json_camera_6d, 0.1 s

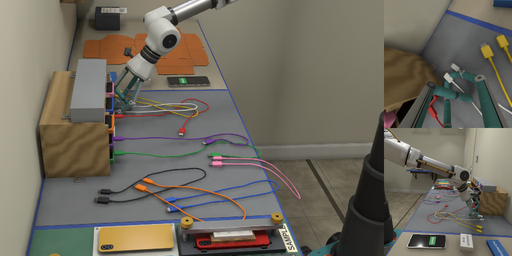R -257 -59 1534, -61 74 28, 76 44 48, 41, tips 0 53 155, 12 5 200, -13 5 200. Base. Camera 1596, 5 -86 -50
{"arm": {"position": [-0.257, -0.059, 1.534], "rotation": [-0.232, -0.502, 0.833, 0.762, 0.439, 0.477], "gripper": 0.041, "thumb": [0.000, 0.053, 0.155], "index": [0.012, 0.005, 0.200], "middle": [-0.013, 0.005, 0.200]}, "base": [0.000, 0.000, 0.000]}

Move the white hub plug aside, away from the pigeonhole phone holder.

{"arm": {"position": [-0.259, -0.054, 1.537], "rotation": [-0.232, -0.503, 0.833, 0.763, 0.436, 0.476], "gripper": 0.024, "thumb": [0.000, 0.053, 0.154], "index": [-0.006, -0.002, 0.191], "middle": [0.005, -0.001, 0.191]}, "base": [0.000, 0.000, 0.000]}
